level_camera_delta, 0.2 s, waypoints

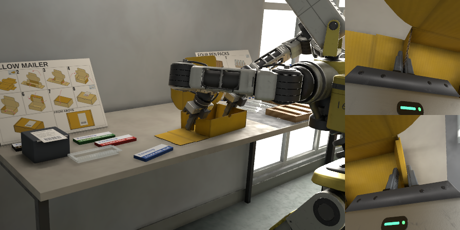R 258 434 1654, -28 90 33, 71 -3 70, 23. L 84 451 1510, -32 88 35, 74 0 68, 3. Base. Camera 474, 1 26 97, 100 -4 0

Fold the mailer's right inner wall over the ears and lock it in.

R504504505501501498491 L501507499499500499497 B500500500
